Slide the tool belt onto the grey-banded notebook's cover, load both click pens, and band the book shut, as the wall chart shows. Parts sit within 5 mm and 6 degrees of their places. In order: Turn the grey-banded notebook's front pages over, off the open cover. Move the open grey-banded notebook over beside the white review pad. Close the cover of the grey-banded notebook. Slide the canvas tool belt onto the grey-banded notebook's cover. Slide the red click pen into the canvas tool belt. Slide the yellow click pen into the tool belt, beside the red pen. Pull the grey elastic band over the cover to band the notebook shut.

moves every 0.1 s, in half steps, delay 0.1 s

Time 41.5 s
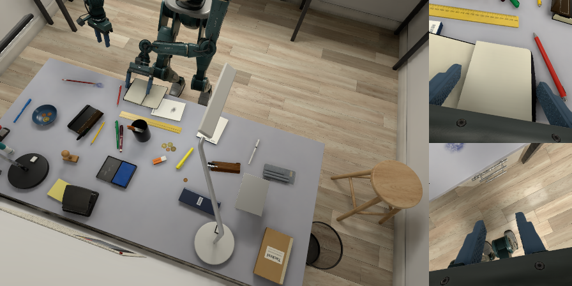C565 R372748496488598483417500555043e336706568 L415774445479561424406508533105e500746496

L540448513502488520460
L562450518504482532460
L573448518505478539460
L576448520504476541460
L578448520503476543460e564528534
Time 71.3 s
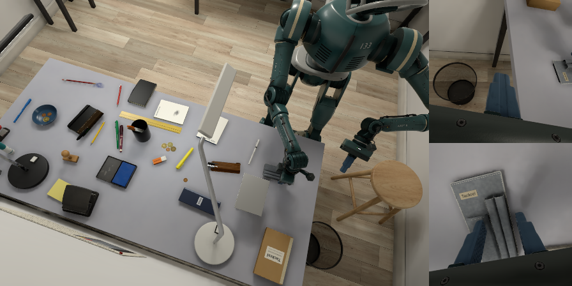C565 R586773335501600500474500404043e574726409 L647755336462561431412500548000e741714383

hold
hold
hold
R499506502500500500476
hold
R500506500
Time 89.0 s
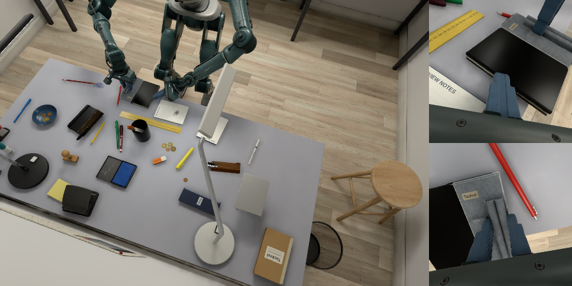C565 R403770448498600499406498534021e373717517 L435774436416552486484501599000e539702463

R508508501
R498506506
R493506506
R493506506
R496504505
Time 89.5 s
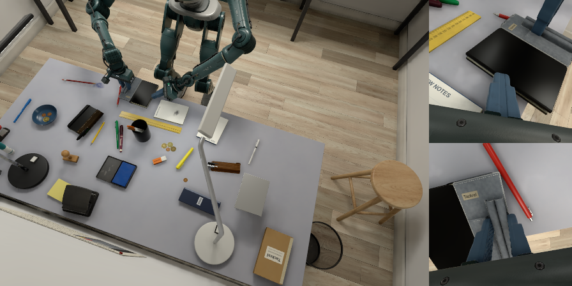C565 R401771449501600498406501533021e370718519 L433774437415551487485500599000e538702463

hold
R500504500
hold
R502504501
hold
R504502500
hold
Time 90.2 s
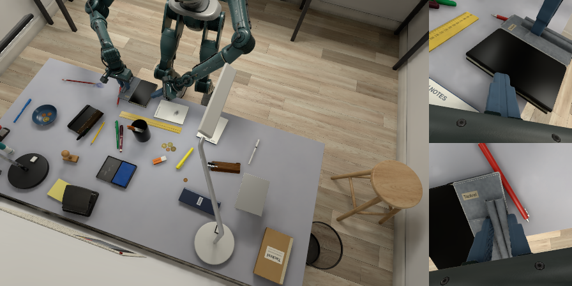C565 R400771449502600498406502533021e369718520 L432774438415551487485500599000e537702463

R507500499
R507498499
R509498499
R510496498
R512496497
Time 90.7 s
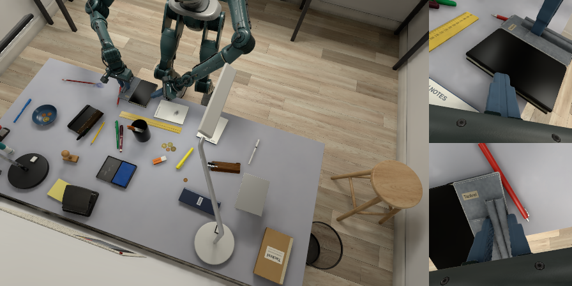C565 R400771449500600498406501533021e369718520 L433774438415551487485500599000e537702463

R516498494
R520500493
R525500493
R529500493
R532502492
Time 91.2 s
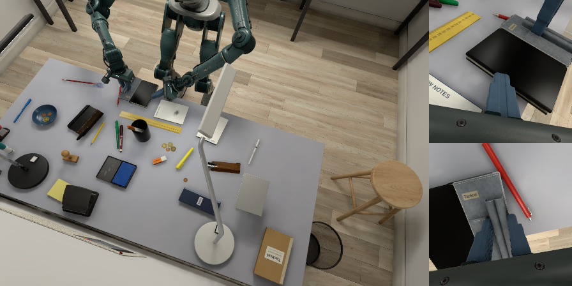C565 R401770448499600499406500533021e371717519 L433774437415551487485500599000e538702463

hold
hold
hold
R513502499
R501502503
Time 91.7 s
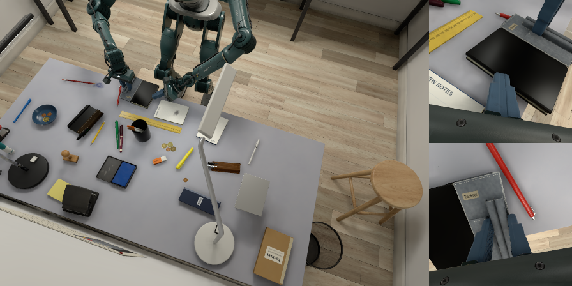C565 R402770448498600499406499534022e372717518 L434774437415551486484500599000e538702463

R493502506
R493502506
R497500503
R502498501
R503496499 L495500502499500502500
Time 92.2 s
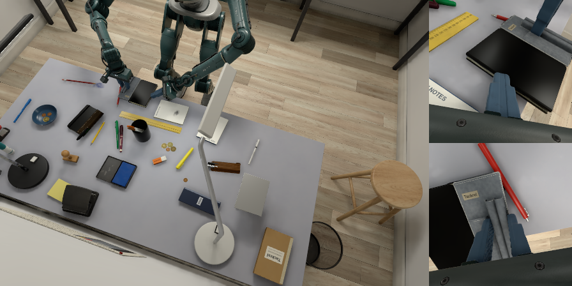C565 R399771449501600498406502533021e369718520 L432773438415551487485500599000e537702463

hold
R505496498
hold
hold
R507498499
R510498498
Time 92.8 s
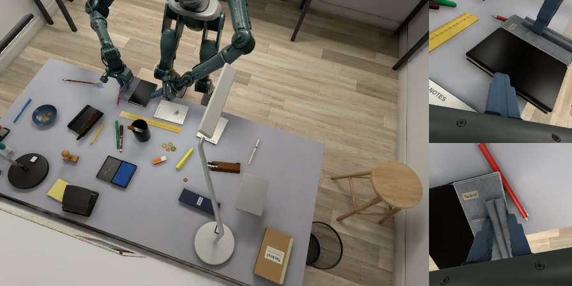C565 R399770449501600498406501533021e369717520 L432774438414550487485500599000e538703463

R514498497
R515498496
R518498494
hold
hold
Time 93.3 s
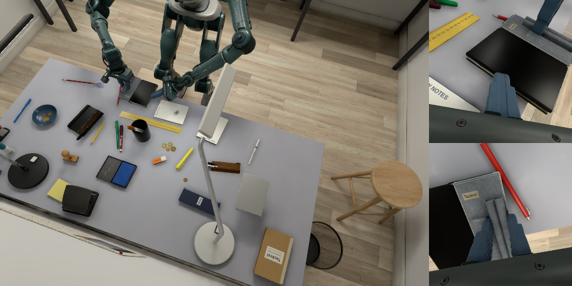C565 R400770449500600499406500533021e370717519 L433774438415550487485500599000e538703463

hold
R504500500496498494500
R497504503497498492500
R492506503498498490500
R495508502497498492500
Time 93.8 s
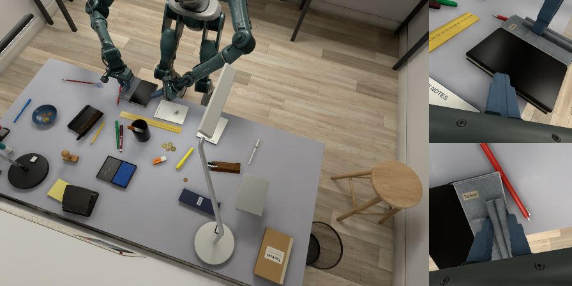C565 R400770449502600498406502533021e369718520 L433774438415550487485500599000e538703463

R497508501498500495500 L497500501
R499506502499500497500
R500506500
R502504501
R507504499
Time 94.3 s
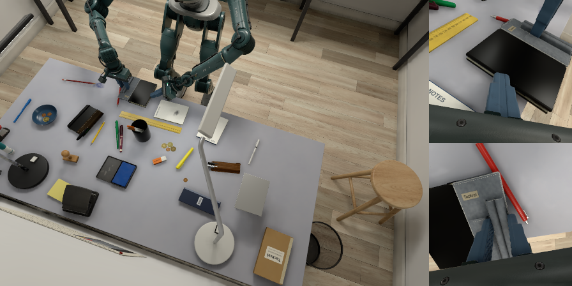C565 R399772449506600496406507533021e368719522 L432773438414550487485500599000e538703463

R511502496
R516502494
R520502493
R525500493
R525500493500500500500e510494487
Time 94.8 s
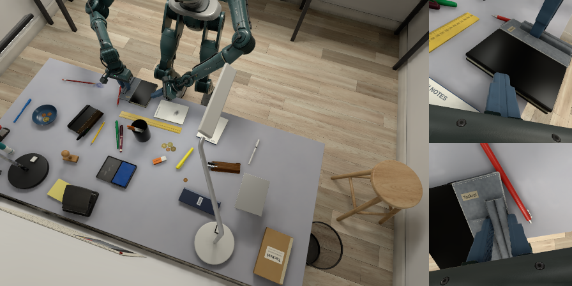C565 R401772449505600496406506533022e369719521 L433773438415550487485500599000e538703463

R523500492501500503500
R523498492
R523500492501498503500
R520500493
R515500496500500500500
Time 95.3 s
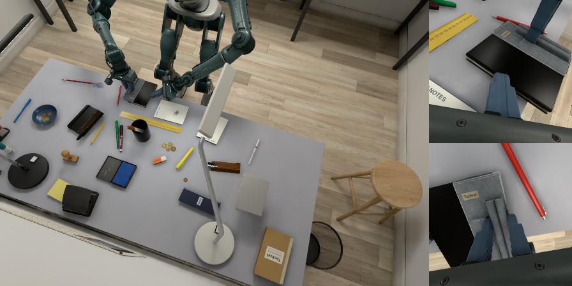C565 R406771447503600497405504532022e372718518 L432773438414550487485500599000e538703463

hold
hold
R515500496
R525500491
R531500489
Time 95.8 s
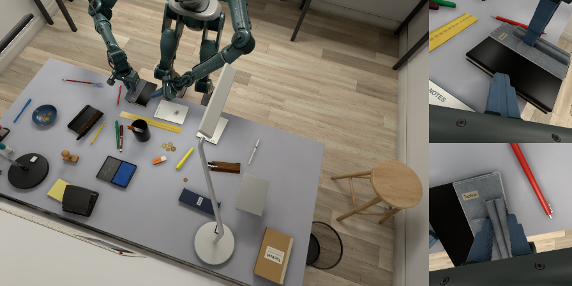C565 R408771446503600497406503533021e374718516 L432773438414550487485500599000e538703463

R529500488
R525500491
R520500493
hold
hold
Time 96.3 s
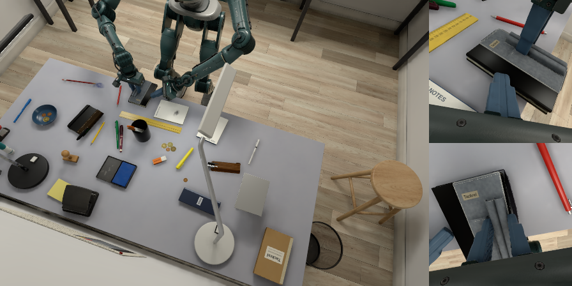C565 R414771444502600497406503533021e378718513 L432773438414550487485500599000e538703463

hold
R503500497500498500517
hold
hold
hold
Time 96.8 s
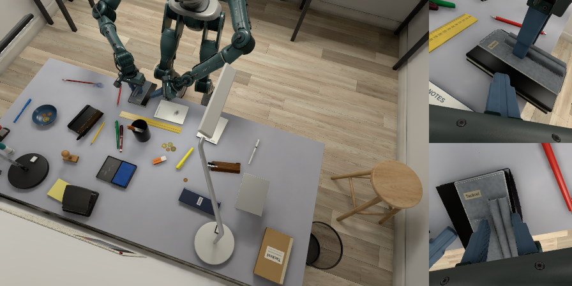C565 R415771444502600497405503532036e379718513 L432773438414550487485500599000e538703463

R500500500
hold
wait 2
R500490500
R498474499
R498460499
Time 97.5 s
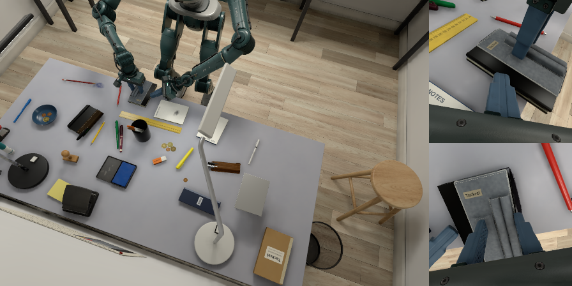C565 R415769444502600497405503532038e379717513 L432773438414550487485500599000e538703463

R500458500
R497464501500512500484
R491476501499532502500
R486482503499550502500
R483484504499566502500
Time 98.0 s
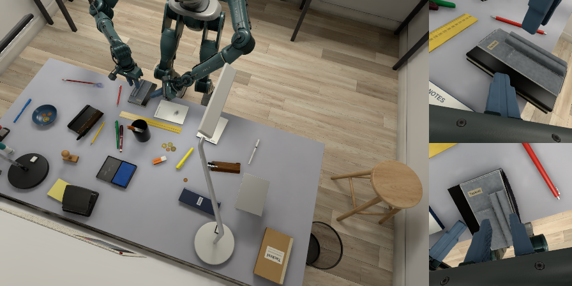C565 R414760444501600496412503547023e377714513 L432773438414550487485500599000e538703463

R479484504498576504500
R479484504500578504500
R479484504500580504500
R478484506500582504500
R475484507502582505500
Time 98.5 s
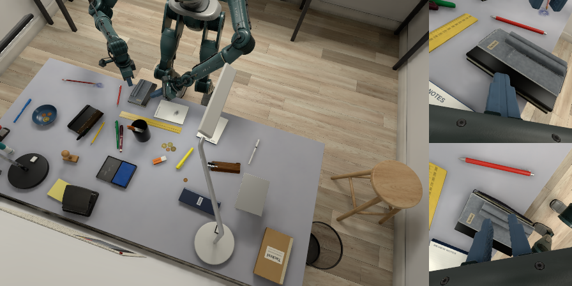C565 R408756445496600496465502594022e375715514 L432773438414550487485500599000e538703463

R473484506502582505500
R475488507502582505500e492484499
R475494509503582503500e485476500
R475498509503582503500e487480501
R477502508503582503500e491486501
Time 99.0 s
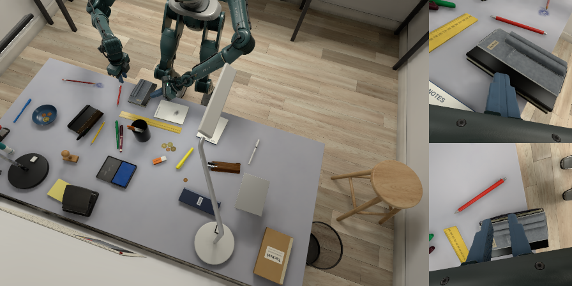C565 R401752447492600503541501591022e374712514 L432773438414550487485500599000e538703463

R478500506503582503500e491484501
R479500508504580502500e491486501
R482498507504580502500e491486501
R482500506504578502500e495494502
R485500504504570500500
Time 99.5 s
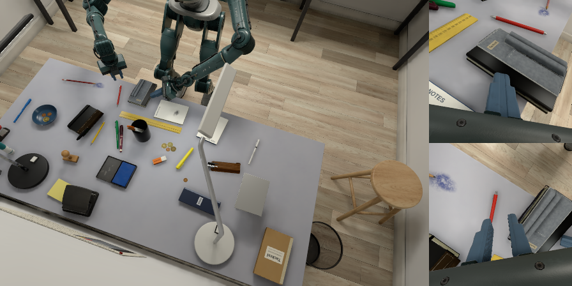C565 R395752449495599511593501536022e371708514 L432773438414550487485500599000e538703463

R487500505504558500500
R492500503504540502500e495494502
R497500501502518501500
hold
hold
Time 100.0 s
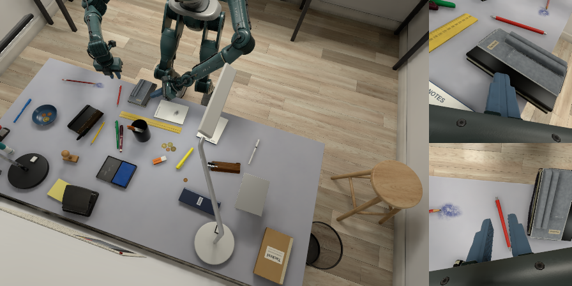C565 R393752450500599514600500499022e371708514 L432773438414550487485500599000e538703463

R497532507
R496564515
R494578519500498500500
R493572517 L500500500
R494556513
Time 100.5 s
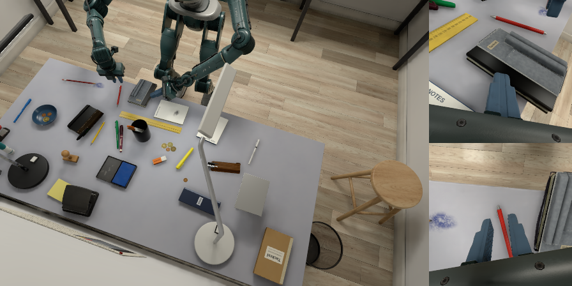C565 R392766453500599514600500500022e370713517 L432773438414550487485500599000e538703463

R497540507
R500530504
R501524503
hold
R500502500
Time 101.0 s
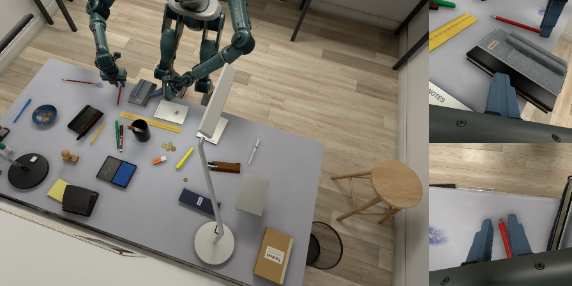C565 R391775455500599514600500500022e370718520 L432773438414550487485500599000e538703463

R500500500500500500484
hold
hold
hold
hold
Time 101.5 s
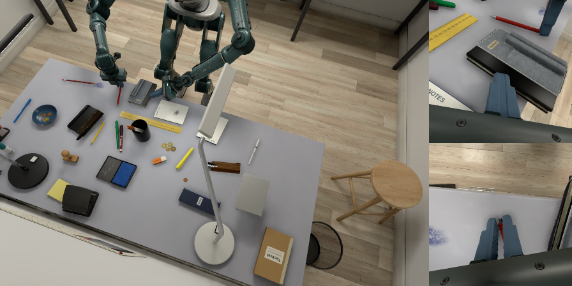C565 R391775455500599514600500500009e370719520 L432773438414550487485500599000e538703463

R500500500500500500497
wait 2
R501474498
R501452498500496500500
R499458497500478500500
R497476497500456500500
R495484496500436500500
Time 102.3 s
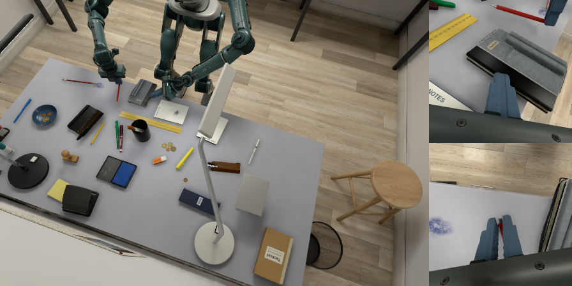C565 R391768454499599514600500507009e369716519 L432773438414550487485500599000e538703463

R494486493498424499500e493478495
R492486492499418497500e491476496
R495484491501416498500
R495486491500416500500
R496486489498416499500
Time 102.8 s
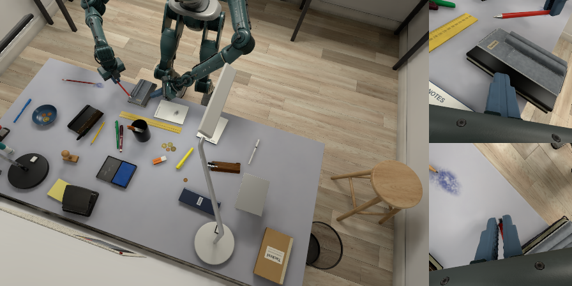C565 R390764453490599510571500571009e368710518 L432773438414550487485500599000e538703463

R494488489498414499500
R494490489498414499500
R496496489501416498500
R498498490501416498500e488488508
R498500490498414499500e485486509
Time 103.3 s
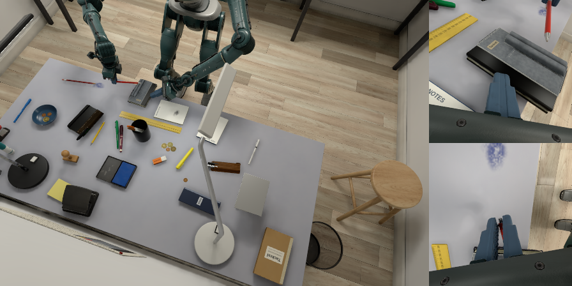C565 R389761450486599500498500600009e365707519 L432773438414550487485500599000e538703463

R498500490498416499500e485488511
R499500491498416499500
R499500491498418499500
R499500493500430500500
R498500495500446500500
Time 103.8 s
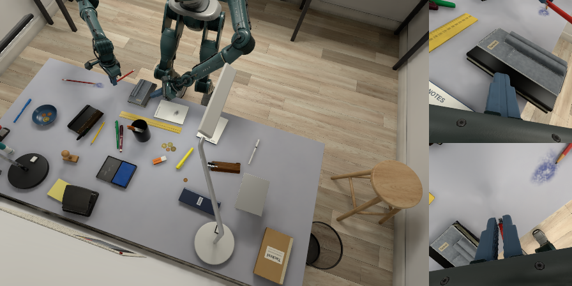C565 R388761447491599489427500568009e361705522 L432773438414550487485500599000e538703463

R499500497500470500500
hold
hold
hold
L498500504 B501500501
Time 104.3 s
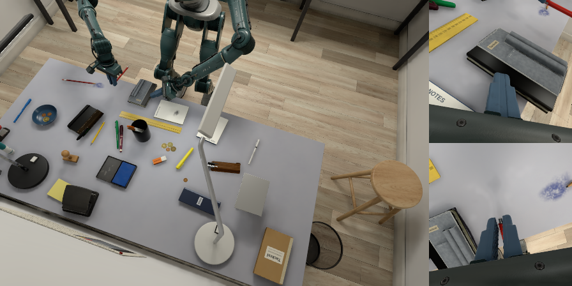C565 R388761446493599488412500547009e360704522 L432773438414550487485500599000e538703463

L499500506 B502500502
L498500510500502500500 B504500503
L496500514 B506500504
L496500515500502500500 B508500505
L496500520500502500500 B509499506
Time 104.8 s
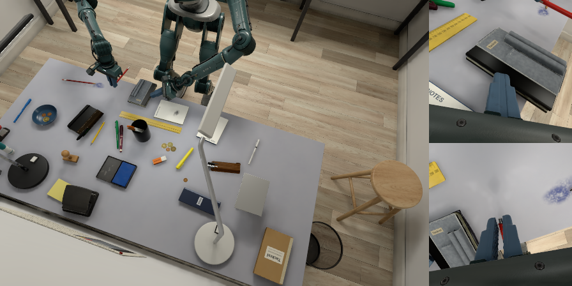C565 R389761443493599488411500546009e360704520 L432773438414550487485500599000e538704462

L494500524500504500500 B510499507
L494502528500504500500 B511500508
L494502530500504500500 B512500508
L494500530500504500500 B514500509
L492500534500504500500 B515499510
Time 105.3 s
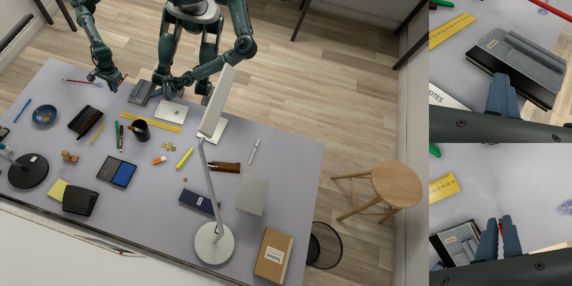C565 R390761435493599487410500544009e360704511 L432774439414550487486500599000e541707460

L491500535500504500500 B515499511
L491500535500504500500 B515500511
L491500537502504501500 B516500511
L491500537502504501500 B517500511
L491500537500506500500 B517499511
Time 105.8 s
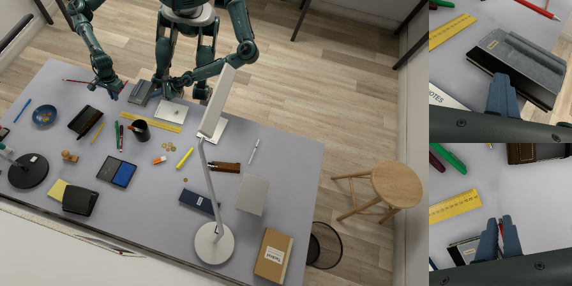C565 R393761424494599487408500540009e359704499 L432773438414550487485500599000e543711456

L491500535e505518509 B516499511
L492500538500504500500e506522511 B515500511
L494500534500504500500e505518509 B514500511
L493500532500504500500e501514507 B514500510
L493500532500504500500e501514507 B514499509
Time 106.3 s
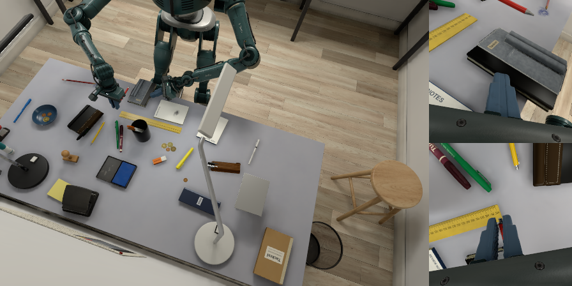C565 R396761412495599487407500536008e359704486 L432773438414550487485500599000e546715453

L493500527500504500500e499512506 B512499508
L493500525500504500500 B511500508
L494498524 B510500507
L497500518500502500500 B509500506
L497500516 B507500505
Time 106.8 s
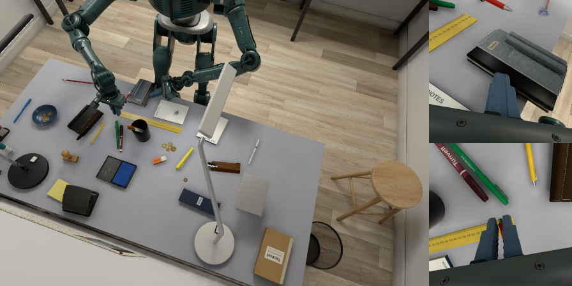C565 R399761404495599487406500533008e360704476 L432773438415550487485500599000e548719451

L496500514500502500500 B505500504
L499500508 B503500502
B502500501
hold
L500500500
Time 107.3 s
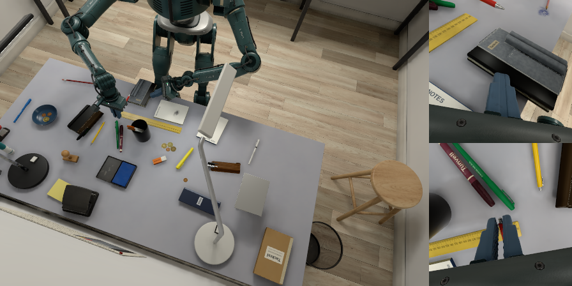C565 R400761401495599487405500532008e360704472 L432773438415550487485500599000e548720450

hold
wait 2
R501518503496498500500 L501484498
R503534503492498503500 L500472500
R502538505492500503500 L487476510499500508500
R503530503 L474488519500500515500
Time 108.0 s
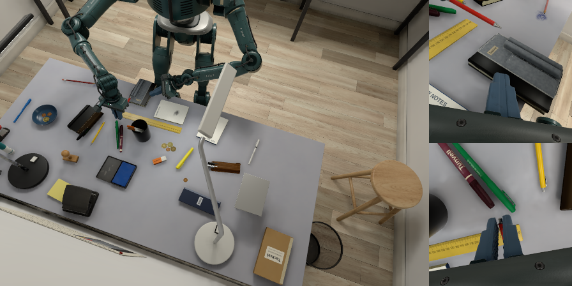C565 R400766402494598483405500531008e360706473 L431770438414550487485501599000e549718449

R501524503 L477502518499500513500
R499518502 L487512510499498508500
L495518507
L498520504
R500500500 L500522500
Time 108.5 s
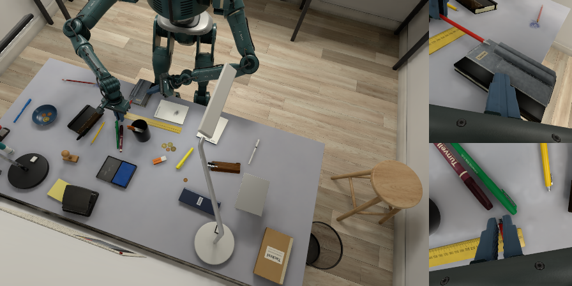C565 R400771402494598482405500531009e360709474 L427771442410542486485500599000e548728454

L503530499501500498500
L505532498
R501502498500498500500
hold
hold
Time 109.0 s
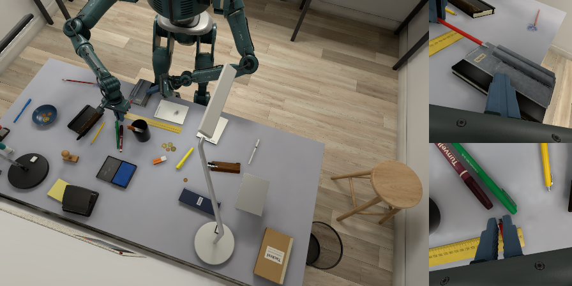C565 R401771402494598482405500531008e360709474 L427771442409538486486501599000e548729456

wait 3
R497500497
hold
R499502497
hold
hold
R505502504
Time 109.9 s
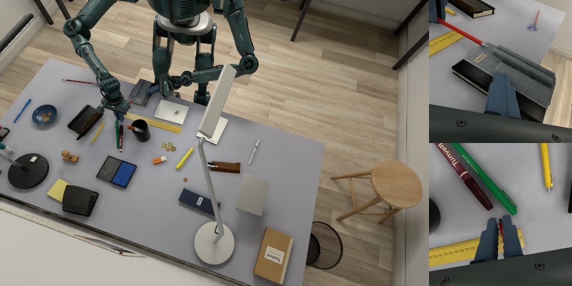C565 R400771402494598482405500531008e360709474 L427771442409538486485501599000e548730456

R509500510
R508500517
R508502521
R508502523
R507502520503500499500
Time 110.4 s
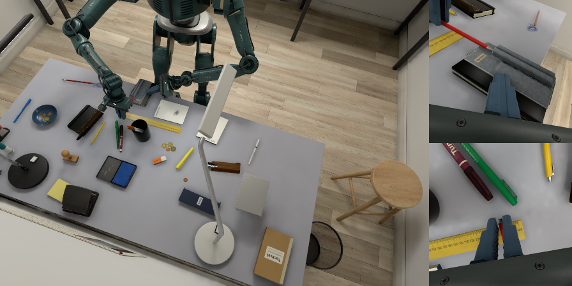C565 R402770406494598482405500531008e358709475 L427771442409538486485501599000e548730456

R504502511
R501502503
hold
hold
R507502520503500499500
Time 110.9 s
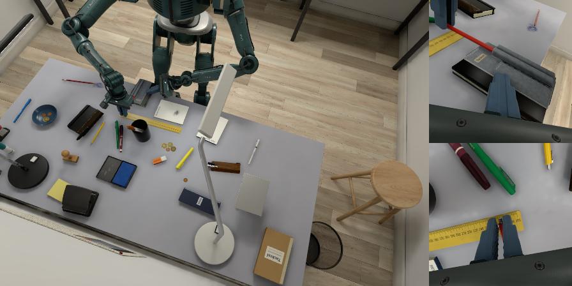C565 R403771409494598482405500530008e357709476 L427771442409538486485501599000e548730456

R514502543505500498500
R517502551507500499500
R517500551507500499500
R517500551
R516500548
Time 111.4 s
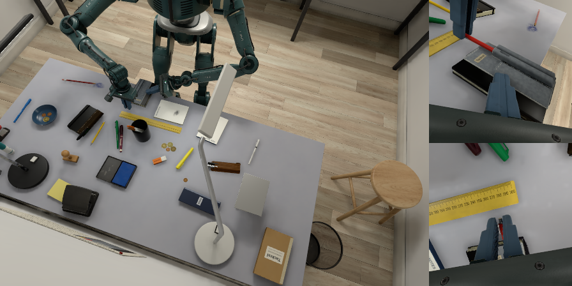C565 R407771421495599486405500531009e354710479 L427771441409538486485501599000e548729456

R514502543
R513502536
R509500525
R506500518
R504502511
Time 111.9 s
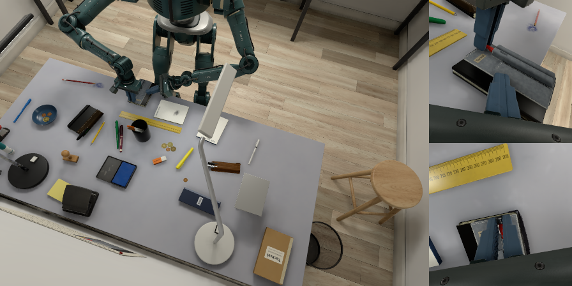C565 R410771431495599486405500531008e352711483 L427771441409538486485501599000e548729456

hold
R501500503503500499500
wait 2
R501502498500500500512
R500502496
hold
